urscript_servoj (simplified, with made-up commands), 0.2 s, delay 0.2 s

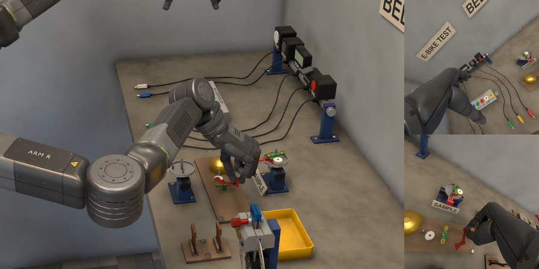R joints 90 28 -80 90 -132 86 -106, 617 -112 72, 0 1 -100, 97 -23 0, 0, tips 15 35 124, 17 52 126, 6 44 65, -10 41 58, -22 41 53. L joints 117 44 -69 89 77 -98 42, 556 237 338, 0 0 -100, -100 0 0, 96, tips 15 12 123, 21 -106 124, 4 -106 125, -13 -107 122, -28 -104 102. Torso joints 200. Base. Camera 339 -1277 884, 14 85 -51, 99 -15 2
right: servoj([1.5720, 0.4822, -1.3899, 1.5683, -2.3125, 1.4982, -1.8504])
right: rq_move(255)
right: set_thumb([0.015, 0.035, 0.124])
right: set_index([0.017, 0.052, 0.126])
right: set_middle([0.006, 0.044, 0.065])
right: set_ring([-0.010, 0.041, 0.058])
right: set_little([-0.022, 0.041, 0.053])
left: servoj([2.0415, 0.7657, -1.2002, 1.5514, 1.3417, -1.7123, 0.7283])
left: rq_move(0)
left: set_thumb([0.015, 0.012, 0.123])
left: set_index([0.021, -0.106, 0.124])
left: set_middle([0.004, -0.106, 0.125])
left: set_ring([-0.013, -0.107, 0.122])
left: set_little([-0.028, -0.104, 0.102])
set_torso([0.200])
set_base([0.000, 0.000, 0.0000])

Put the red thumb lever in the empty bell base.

right: servoj([1.7816, 0.2633, -1.5397, 1.4453, -2.0666, 1.9758, -1.0860])
right: rq_move(254)
right: set_thumb([0.016, 0.042, 0.122])
right: set_index([0.018, 0.045, 0.124])
right: set_middle([0.006, 0.045, 0.065])
right: set_ring([-0.010, 0.042, 0.058])
right: set_little([-0.021, 0.041, 0.052])
left: servoj([2.0397, 0.7660, -1.2007, 1.5521, 1.3412, -1.7110, 0.7287])
set_base([0.000, 0.000, 0.0001])
